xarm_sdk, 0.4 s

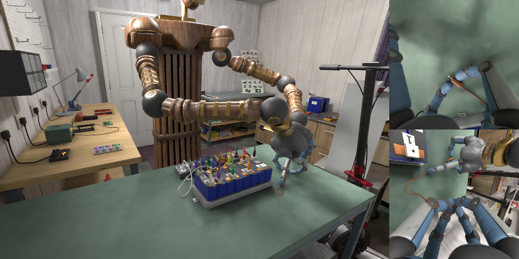R 785 151 199, -7 70 -71, 66 57 50, 7, tips 0 -13 179, 15 0 180, 0 14 179, -12 0 179. L 643 316 0, 0 0 -100, 89 46 0, 17, tips 0 18 163, 146 0 157, 0 -19 163, -145 0 159. Base. Camera 1189 -501 529, -84 42 -33, 45 90 1
right.set_servo_cartesian([785.0, 151.5, 199.2, 144.9, -30.1, 150.1])
right.set_gripper_position(29)
right.move_thumb(0.0, -12.6, 178.9)
right.move_index(14.7, 0.0, 179.7)
right.move_middle(0.0, 13.7, 179.1)
right.move_ring(-11.8, -0.5, 179.2)
left.set_servo_cartesian([642.6, 315.6, 0.3, 179.9, 0.2, 117.4])
left.set_gripper_position(75)
left.move_thumb(0.0, 18.2, 162.7)
left.move_index(146.0, 0.0, 157.4)
left.move_middle(-0.3, -18.5, 162.7)
left.move_ring(-145.0, -0.2, 158.6)
base.move(0.0, 0.0, 0.0)

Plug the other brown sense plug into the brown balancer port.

right.set_servo_cartesian([785.1, 151.5, 199.4, 144.9, -30.1, 150.1])
right.set_gripper_position(0)
right.move_thumb(0.0, 0.5, 171.6)
right.move_index(-7.4, -0.9, 165.7)
right.move_middle(-0.1, -6.3, 167.1)
right.move_ring(8.7, 0.6, 166.0)
left.set_servo_cartesian([642.4, 315.7, 0.0, 180.0, 0.2, 117.4])
left.set_gripper_position(0)
left.move_thumb(0.0, 10.9, 162.6)
left.move_index(146.3, 0.0, 157.9)
left.move_middle(-0.3, -12.3, 162.6)
left.move_ring(-145.8, -0.2, 158.4)
base.move(-0.1, 0.0, 0.0)
